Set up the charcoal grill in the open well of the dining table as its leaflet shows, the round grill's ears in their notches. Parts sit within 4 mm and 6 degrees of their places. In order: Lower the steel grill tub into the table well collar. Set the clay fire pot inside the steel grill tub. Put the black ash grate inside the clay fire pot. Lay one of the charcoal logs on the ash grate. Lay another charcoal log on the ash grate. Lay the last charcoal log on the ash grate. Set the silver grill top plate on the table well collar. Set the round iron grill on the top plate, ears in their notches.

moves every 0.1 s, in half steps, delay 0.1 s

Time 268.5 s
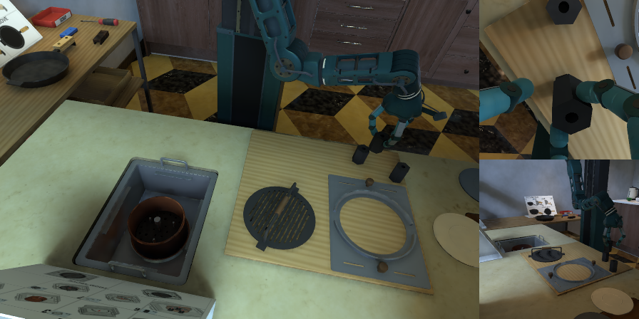C547 R612640411501600500406501466044t500465652i524514653m475514653e537594431

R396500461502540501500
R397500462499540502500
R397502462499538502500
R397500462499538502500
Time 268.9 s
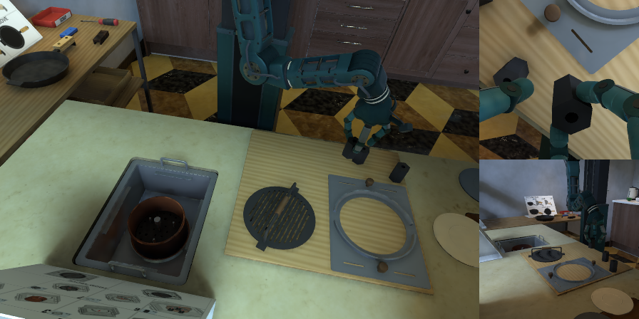C547 R589640403501600500400501494044t500465652i524514653m475514653e520601436

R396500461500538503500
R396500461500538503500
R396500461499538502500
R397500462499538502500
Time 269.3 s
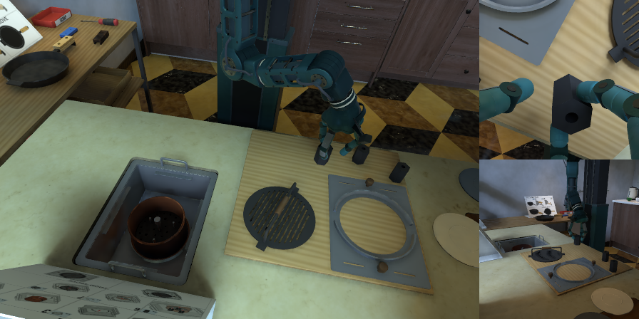C547 R567640395501600501403501523044t500465652i524514653m475514653e506603442

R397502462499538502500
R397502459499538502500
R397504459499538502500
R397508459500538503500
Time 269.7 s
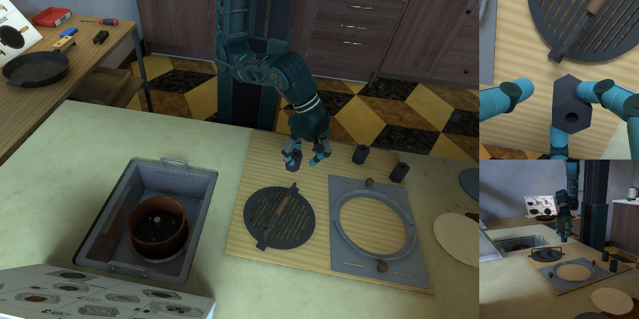C547 R545640387501600500413501549044t500465652i524514653m475514653e500603451

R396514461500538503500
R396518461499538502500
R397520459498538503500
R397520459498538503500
